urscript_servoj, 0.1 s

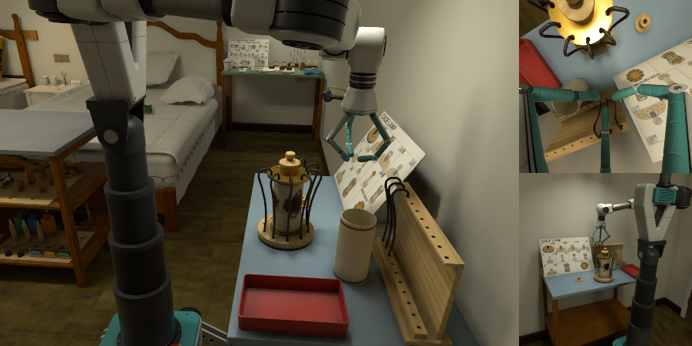R joints 87 21 -102 98 85 -76 48, 565 13 232, 1 2 -100, 86 51 2, 23, tips 0 -18 168, 15 9 167, -16 9 168. Torso joints 497. Base. Camera 338 -847 601, 0 91 -42, 100 2 2
servoj([1.5261, 0.3625, -1.7807, 1.7168, 1.4795, -1.3343, 0.8366])
rq_move(222)
set_thumb([0.000, -0.018, 0.168])
set_index([0.015, 0.009, 0.167])
set_middle([-0.016, 0.009, 0.168])
set_torso([0.497])
set_base([0.000, 0.000, 0.0000])

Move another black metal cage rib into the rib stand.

servoj([1.5200, 0.3164, -1.7619, 1.8149, 1.4665, -1.3744, 1.5296])
rq_move(221)
set_index([0.015, 0.008, 0.167])
set_base([0.000, 0.000, 0.0001])
